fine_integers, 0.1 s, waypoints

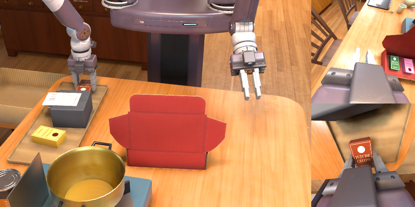R 204 -305 34, -1 0 -100, 1 -100 0, 54. L 449 265 197, 81 16 -56, 12 -99 -11, 20. Base. Camera 1401 120 789, -82 -11 -56, -13 99 -1
20395,-30520,3410,31383,235,-80,5376,44889,26540,19670,-26467,-853,-13846,2039,0,0,0

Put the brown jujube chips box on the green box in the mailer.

21654,-30306,10725,31349,230,-111,5205,44870,26596,19662,-26475,-862,-13856,2039,46,-18,0
